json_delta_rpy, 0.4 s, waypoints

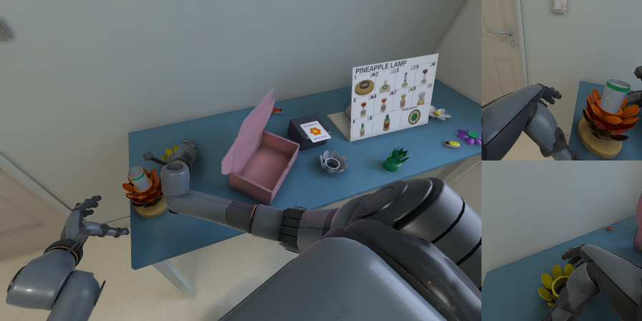R 679 -151 41, 68 20 -70, 38 -92 10, 96, tips 17 -14 121, 30 111 120, 6 110 122, -19 112 118. L 538 92 84, 27 -63 -73, -95 -29 -10, 96, tips 17 19 119, 30 -112 120, 6 -114 121, -19 -113 118. Base. Head -35 50. Camera 113 -44 641, 53 -37 -77, -57 -82 0

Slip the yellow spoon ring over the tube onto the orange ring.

{"right": {"position": {"x": -0.1, "y": -0.1, "z": 0.1}, "rotation": {"roll": 0.0, "pitch": 0.1, "yaw": 0.6}, "grip": 0.88, "thumb": {"thumb_x": 1.3, "thumb_y": 10.2, "thumb_z": 3.8}, "index": {"index_x": -0.2, "index_y": 0.2, "index_z": -0.1}, "middle": {"middle_x": 0.0, "middle_y": -7.6, "middle_z": 1.4}, "ring": {"ring_x": -0.2, "ring_y": -0.1, "ring_z": 0.0}}, "left": {"position": {"x": -0.1, "y": 0.0, "z": 0.1}, "rotation": {"roll": -0.7, "pitch": -0.1, "yaw": 0.0}, "thumb": {"thumb_x": 0.2, "thumb_y": -0.1, "thumb_z": -0.3}, "index": {"index_x": 0.0, "index_y": 0.1, "index_z": 0.0}, "middle": {"middle_x": 0.0, "middle_y": 0.1, "middle_z": -0.5}, "ring": {"ring_x": -0.2, "ring_y": -0.4, "ring_z": 0.3}}, "base": {"forward": 0.0, "left": 0.0, "turn_left": -0.1}, "head": {"pan": 0.2, "tilt": 0.0}}
